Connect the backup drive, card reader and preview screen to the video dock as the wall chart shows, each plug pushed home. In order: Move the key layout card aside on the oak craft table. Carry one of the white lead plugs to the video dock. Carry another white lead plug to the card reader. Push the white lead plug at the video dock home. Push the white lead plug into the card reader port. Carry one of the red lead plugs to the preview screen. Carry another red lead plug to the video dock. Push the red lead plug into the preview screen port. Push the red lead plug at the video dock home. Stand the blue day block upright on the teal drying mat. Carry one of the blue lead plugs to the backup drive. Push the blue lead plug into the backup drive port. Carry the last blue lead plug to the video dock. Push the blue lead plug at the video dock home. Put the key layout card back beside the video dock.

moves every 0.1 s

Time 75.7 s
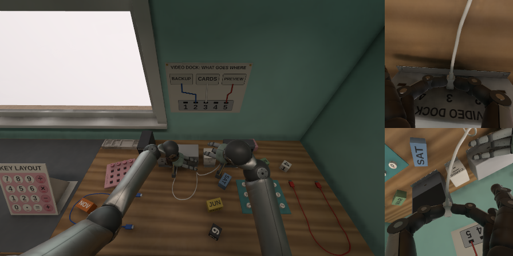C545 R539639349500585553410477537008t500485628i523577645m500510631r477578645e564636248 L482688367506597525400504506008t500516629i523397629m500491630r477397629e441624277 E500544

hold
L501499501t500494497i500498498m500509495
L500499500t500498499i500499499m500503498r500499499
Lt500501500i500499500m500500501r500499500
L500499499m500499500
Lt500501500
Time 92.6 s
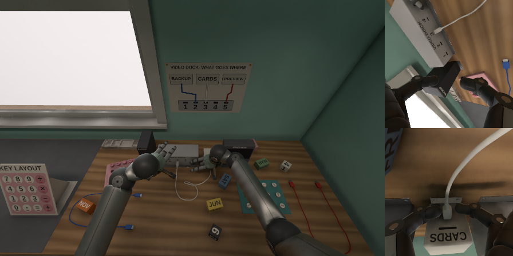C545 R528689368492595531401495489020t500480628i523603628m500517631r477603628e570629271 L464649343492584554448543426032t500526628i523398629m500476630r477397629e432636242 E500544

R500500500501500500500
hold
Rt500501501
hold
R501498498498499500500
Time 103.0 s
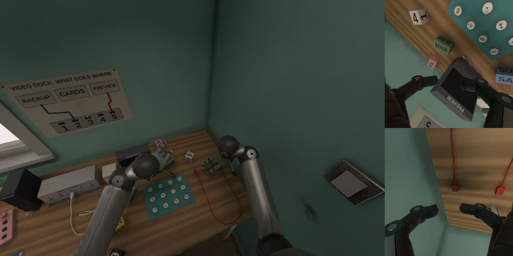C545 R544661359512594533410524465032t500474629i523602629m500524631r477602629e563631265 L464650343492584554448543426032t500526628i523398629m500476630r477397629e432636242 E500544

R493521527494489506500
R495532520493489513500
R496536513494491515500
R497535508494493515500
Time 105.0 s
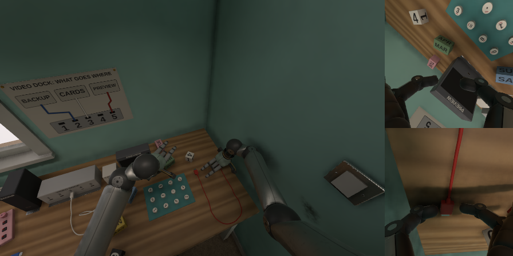C545 R542694372480596518417493445032t500474629i523602629m500524631r477602629e570623280 L464649343492584554448543426032t500526628i523398629m500476630r477397629e432636242 E500544

R501505499
R500503499
hold
Rt500499501
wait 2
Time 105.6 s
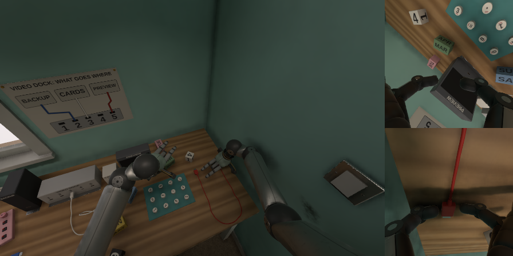C545 R542695373481596518417494445031t500475628i523602629m500524631r477602629e571623280 L464650343492584554448543426032t500526628i523398629m500476630r477397629e432636242 E500544

R500501498t500502501m500496500
R500500498t500503501m500495500
Rt500504501m500495500
R499500498m500495500
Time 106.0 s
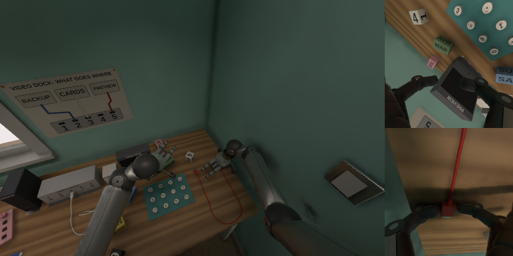C545 R542695373481596518417494445024t500478628i523602629m500520631r477602629e571623280 L464649343492584554448543426032t500526628i523398629m500476630r477397629e432636242 E500544

Rt500503501m500495500
Rm500495500
Rt500503501m500495500
Rt500499500m500498499
Rt500501499i500497503m500496497r500498502
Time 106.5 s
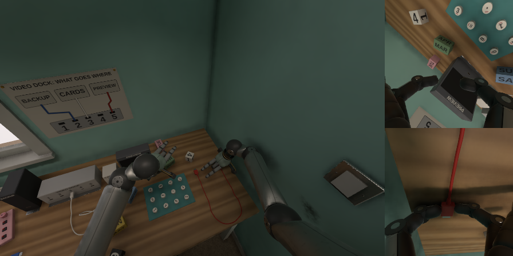C545 R542695372481596518417494445019t500480629i523602629m500516632r477602629e571623280 L464649343492584554448543426032t500526628i523398629m500476630r477397629e432636242 E500544

Ri500494505m500495496r500495504
Rt500503498m500493496r500494505
R500498498t500508496i500494505m500487493r500494505
R500497498t500514493i500494505m500480488r500494505
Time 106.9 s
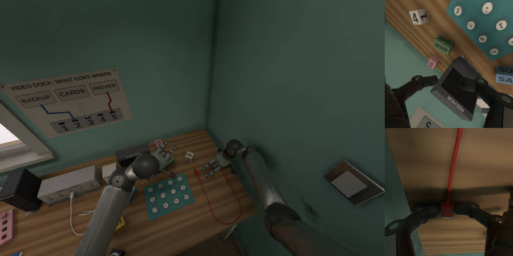C545 R542695372480596518417493445017t500479628i523597633m500514629r477597634e571623279 L464649343492584554448543426032t500526628i523398629m500476630r477397629e432636242 E500544

R500493499t500515492i500494505m500479486r500493505
R500489500t500516491i500493505m500477486r500493504
R501483499501501499500t500513494i500493505m500481490r500493504
R500478497501502498500t500511495m500484492r500493504
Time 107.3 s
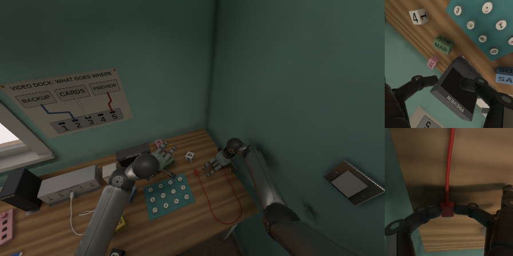C545 R542690372481596518417494445016t500481628i523590639m500514630r477589639e570624279 L464649343492584554448543426032t500526628i523398629m500476630r477397629e432636242 E500544

R498473492502504495500t500507497i500495503m500489495r500493504
R495469486504506491500t500508496i500499501m500488494r500493504 L501499499
R495465480506510488500r500494503 L505500500499503501500
R496464475507513487500t500510495i500499500m500485492r500494503 L512500503498506503500
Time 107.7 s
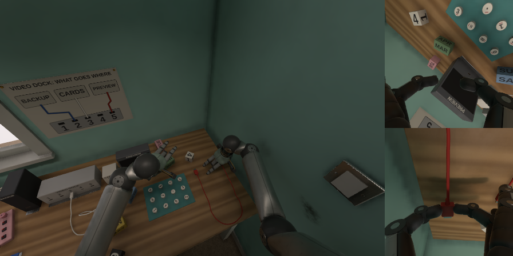C545 R541677367495597526412507454016t500481629i523588641m500514630r477581643e566628271 L465650343493584553447542427032t500526628i523398629m500476630r477397629e433636242 E500544

R502468471506516491500t500511494i500500499m500483490r500496502 L522502507496510505500
R509472467505519496500t500513493i500499500m500480488 L532504511495515508500
R518478465503522502500t500514491i500497502m500478486 L541505513493519509500
R526483462502524507500t500516490i500494503m500476484 L546506515492522510500
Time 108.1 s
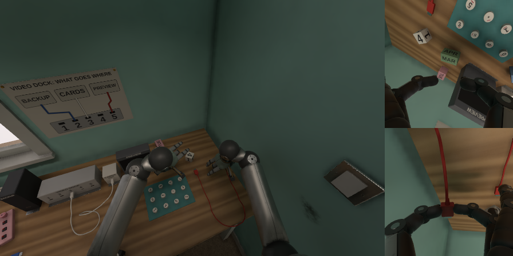C545 R545665354509594532403516480016t500481629i523586641m500514630r477578645e565634257 L478652348495588547428530437032t500526628i523398629m500476630r477397629e443635252 E500544

R530485459502525509500i500495503 L548508515492523510500
R530486459502525509500i500498501e486507458 L545512514492522509500
R525487463502523508500i500498501 L539519512493520506500
R520489469502519506500 L533527510494517504500
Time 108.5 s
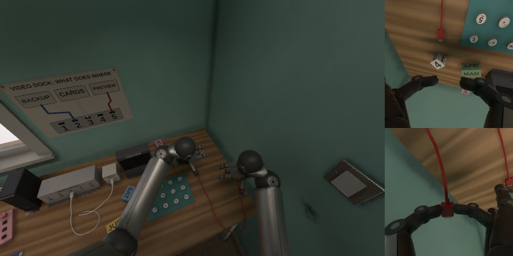C545 R557659337507594532401502517015t500481629i523582644m500514630r477577645e557637238 L497658355497593537408512462032t500526628i523398629m500476630r477397629e454630266 E500544

R514491478502514504500 L527535508494514502500
R509494485502510502500t500514491m500478486 L522541507495512501500
R504497493t500513492i500498500m500481488r500499500 L516539506496509500500
R501499498500501500500t500509495i500497501m500486493r500497501 L512533504496507499500
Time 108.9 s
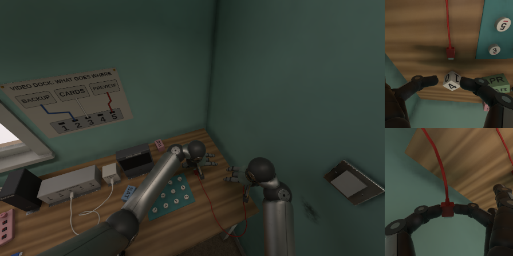C545 R562656330509594534405497532015t500481628i523580645m500514630r477577645e556637231 L507673358500595530403507477032t500526628i523398629m500476630r477397629e453625276 E500544

Rt500507496m500489495r500498501 L509525502497505499500
Ri500498501r500500501 L505515501499503499500
Ri500499500r500501500 L502506500
hold
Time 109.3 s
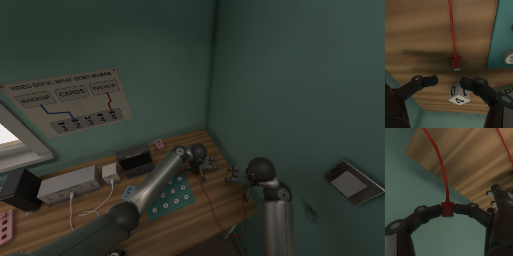C545 R562656330508594533405497532016t500481629i523577646m500514631r477576646e556637231 L511682359502596527402507483032t500526628i523398629m500476630r477397629e453623279 E500544

L499500499500500500500
L499500499
hold
L499502498
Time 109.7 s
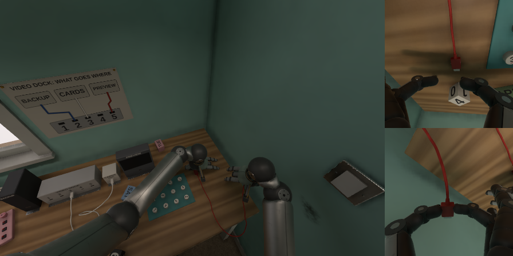C545 R562656330508594533405497532016t500481629i523576645m500514631r477576646e556637231 L510683359502596527402507483032t500526628i523398629m500476630r477397629e453623279 E500544

L497507498
L495514497500499500500
L494519497
L495520497
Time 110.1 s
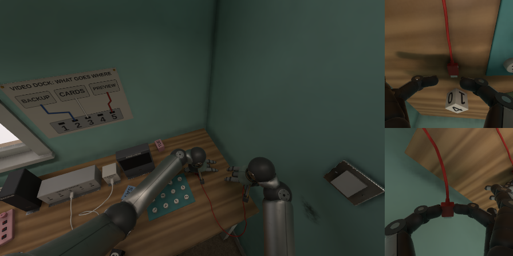C545 R562656330508594533405497532016t500481629i523576645m500514631r477576646e556637231 L509689358502596527402507482032t500526628i523398629m500476630r477397629e451623279 E500544

L497518498
L498514499
L499510499
L500506499
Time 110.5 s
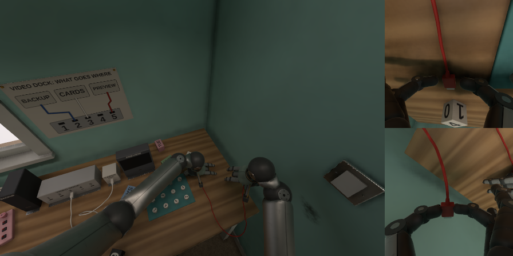C545 R562656330508594533405497532016t500481629i523576645m500514631r477576646e556637231 L508696358502596527402507482032t500526628i523398629m500476630r477397629e449623280 E500544

L500503499
Lt500500501
hold
Lt500500502
hold
Lt500499502m500501501
L500501499t500496501m500505500
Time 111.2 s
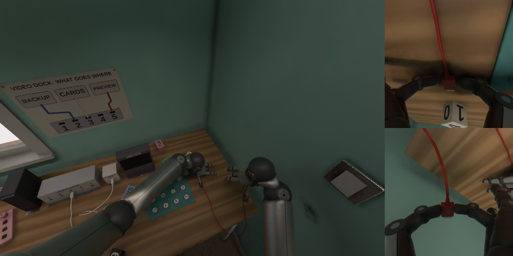C545 R562656331508594533405497532016t500481629i523576645m500514631r477576646e556637232 L508696358501596527402506482031t500525628i523398629m500476631r477397629e449622280 E500544

hold
Lt500496501m500505500
Lm500505500
Lt500498501m500505500
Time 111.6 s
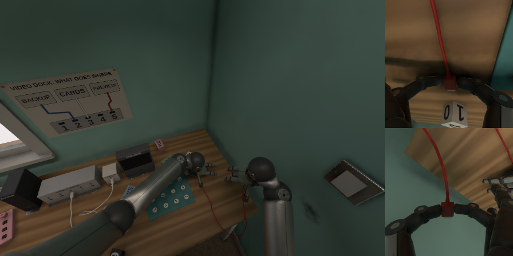C545 R562656330508594533405497532016t500481629i523576645m500514631r477576646e556637232 L508696358501596527402506482023t500522628i523398629m500481631r477397629e449622280 E500544

Lt500498501m500505500
Lt500497500m500505500
Lt500501500m500502499
Lt500499499i500503503m500504497r500502502
Lt500498499i500506505m500504497r500506505
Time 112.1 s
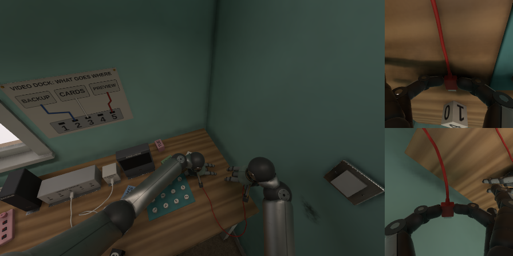C545 R562656330508594533405497532016t500481629i523576645m500514631r477576646e556637231 L508696358502596527402506482019t500521628i523399630m500485630r477398630e449622280 E500544

Lt500497499i500506505m500505497r500507506
Li500506505m500505499r500507505
Li500506505r500506505
Li500507505m500504499r500506504
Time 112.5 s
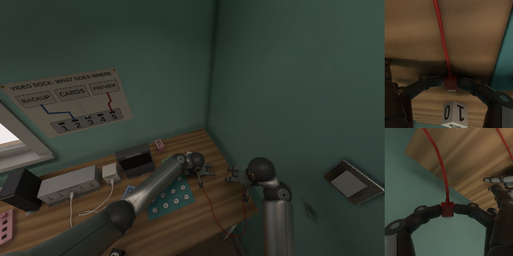C545 R562656330508594533405497532016t500481629i523577645m500514631r477576646e556637231 L508696358502596527402507482018t500521628i523404635m500486630r477406636e449622280 E500544

Lr500506504
Li500507505r500502502
hold
hold
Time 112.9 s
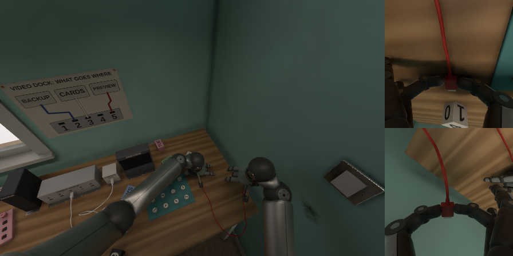C545 R562656330508594533405497532016t500481629i523576645m500514631r477576646e556637231 L508696358502596527402507482018t500521628i523406636m500486630r477412641e449622280 E500544

L499501499t500493498i500505503m500510495r500495496
Lt500487494i500504502m500518489e505504493
Lt500484491i500505504m500523484r500498498e508508486
Li500507504r500498499e509509485
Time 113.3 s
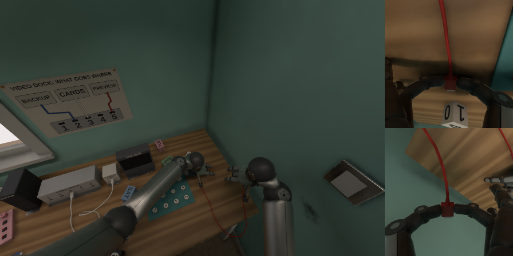C545 R562656330508594533405497532016t500481629i523576645m500514631r477576646e556637231 L508696358503596527402508483016t500520628i523406636m500486630r477412641e451625277 E500544

L499501499t500483491m500524484r500498499e509507487
Li500504503r500498499e509506488
L498501499i500503502e508504490
R499497500 L498500499
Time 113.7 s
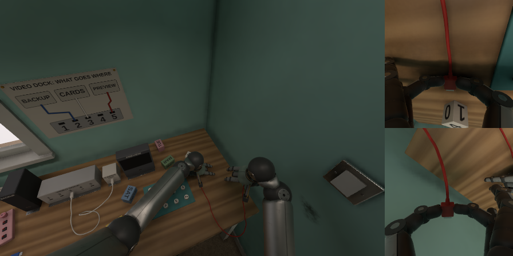C545 R562656330508594533405497532016t500481629i523577645m500514631r477576646e556637232 L508696358503596526402508483015t500519629i523407638m500486630r477411640e455628271 E500544

R498495502501500500500 L499498498
R496492503502500501500 L499493499
R496488504502501501500 L498488499i500505503
R495485506503501501500 L498482499t500486492i500505503m500522487
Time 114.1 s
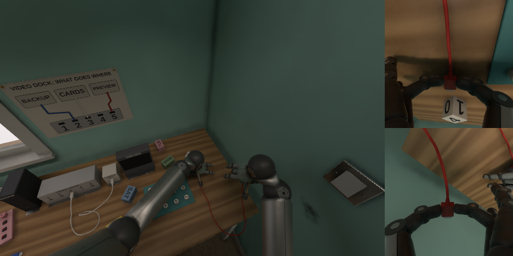C545 R561652332508593536406495533016t500481629i523576645m500514631r477576646e555637233 L508692358502596526402507483015t500519629i523412640m500486630r477411640e455628270 E500544

R493483508504500501500 L496477498501499500500t500490494i500506504m500516491r500501501
R492480509504500501500 L491470498t500493496i500506503m500512494
R492478510505501502500 L485464498502499501500i500504502
R491475512505501502500 L480458498503499501500t500491496i500500499m500514493
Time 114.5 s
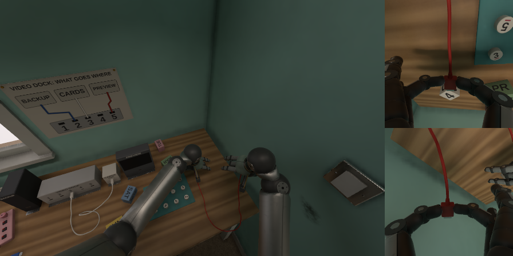C545 R558644337505591542406490533016t500481629i523577645m500514631r477576646e552637238 L503678358501596529402507482016t500520629i523418644m500486631r477413641e453629268 E500544

R491475512505501502500 L476457497503499501500t500489494i500501500m500516491r500499499
R491475513506501502500 L474455497503499501500t500488493i500502501m500518489
R491476513506501502500e506499515 L473453498504499501500t500486492i500504502m500521487r500500499
R491477514506501503500e507499515 L473453497505497500500t500485491i500504502m500523485r500503501
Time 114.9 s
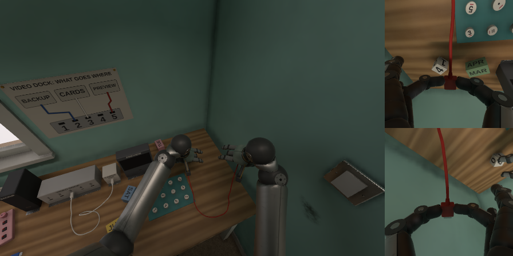C545 R554633344503587549407485533016t500481629i523577645m500514631r477576646e552636244 L492658357500594535402508480016t500520629i523420644m500486630r477413641e451631263 E500544

R491478515507502504500e503498516 L472453497507495500500t500484490m500524484r500505502
R490478516507502503500 L471455496510493499500r500507504
R489478516506502503500 L469455497512491498500r500507503
R489481516505502503500 L468457496513491496500r500506503
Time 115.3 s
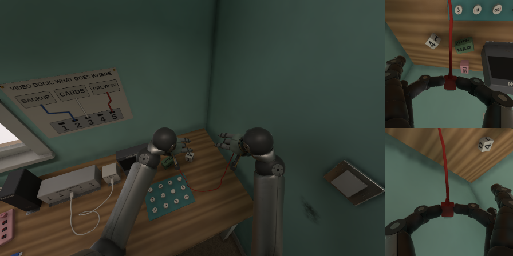C545 R549623351501582557409477535016t500481629i523577645m500514631r477576646e552635252 L479638356498587549405514471015t500520629i523422645m500486630r477420644e446633260 E500544

R489483515505502503500 L467458496513491496500
R491485513505501503500 L466459496512493496500
R493487511504501502500 L467461496509494496500
R495490509503501501500 L470466496506496497500
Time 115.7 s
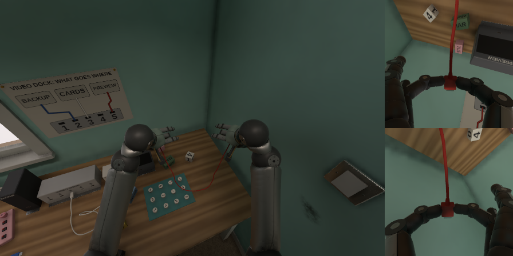C545 R545617357499579562411472535016t500481629i523577645m500514631r477576646e554633258 L465621355498578562410525465015t500520629i523422645m500486630r477423645e443634256 E500544

R496491507502501501500 L476472496505497498500
R497494505 L483481497503498499500e504499501
R498495503 L489488498502499499500i500501500e497499503
L495494499t500487493i500502501m500519489r500501500e495499503
